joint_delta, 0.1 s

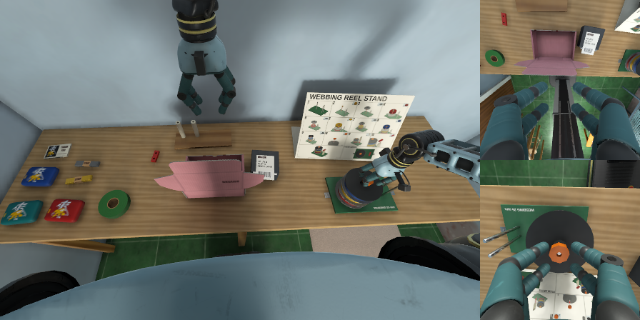R joints 29 83 -63 90 -98 55 99, 365 -500 965, 1 0 -100, 1 100 0, 31, tips 19 -24 131, 19 24 131, -19 24 131, -19 -24 131. L joints 135 9 -129 87 -35 76 -40, 442 29 1296, -12 0 -99, -3 -100 0, 36, tips 18 26 131, 19 -26 131, -19 -26 131, -19 26 131. Torso joints 920. Base. Camera 120 -9 1603, 49 -4 -87, -9 -100 0

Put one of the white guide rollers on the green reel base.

R521506515558477539450504t500498500i500502500m500502500r500498500 L500500500500500500500501t500500500i500500500m500499500r500501500 B500500500
